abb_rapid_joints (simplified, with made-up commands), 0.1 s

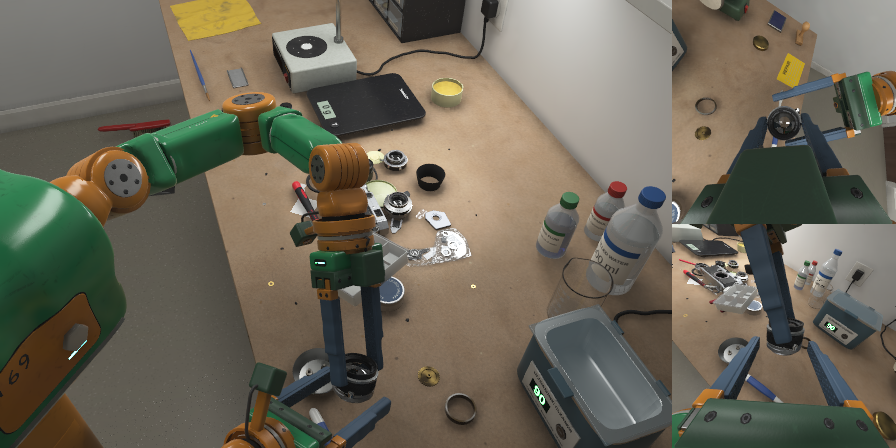R joints 105 8 -126 96 -57 -6 -29, 393 161 139, 21 85 -48, 97 -15 17, 70. L joints 38 75 -25 116 102 -68 15, 391 180 166, 38 -56 -74, -38 -82 42, 49. Torso joints 756. Camera 526 -137 783, -31 60 -74, 89 45 0
T_ROB_R: MoveAbsJ [105.2,8.3,-126.3,95.7,-57.0,-6.1,-29.0], v10, fine, tool0;
T_ROB_R: g_MoveTo 70.4;
T_ROB_L: MoveAbsJ [38.1,75.2,-24.7,115.7,101.7,-68.2,15.3], v10, fine, tool0;
T_ROB_L: g_MoveTo 49.2;
Set_torso [756.2];

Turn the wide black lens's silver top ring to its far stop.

T_ROB_R: MoveAbsJ [106.6,8.6,-127.8,97.2,-56.1,-7.9,-29.1], v60, fine, tool0;
T_ROB_L: MoveAbsJ [38.2,75.3,-24.5,115.6,101.9,-68.4,15.3], v20, fine, tool0;
T_ROB_L: g_MoveTo 43.3;
